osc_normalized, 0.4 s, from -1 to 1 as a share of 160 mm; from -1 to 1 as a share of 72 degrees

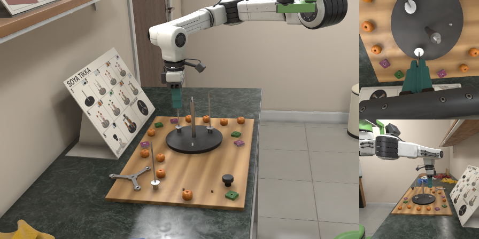R 779 44 958, 0 0 -100, -9 100 0, 3. Base. Camera 475 1347 1494, 20 -89 -41, -98 -20 -6

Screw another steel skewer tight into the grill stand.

[0.001, -0.002, -0.001, -0.001, 0.000, -0.696, 1.00, 0.000, 0.000, 0.000]
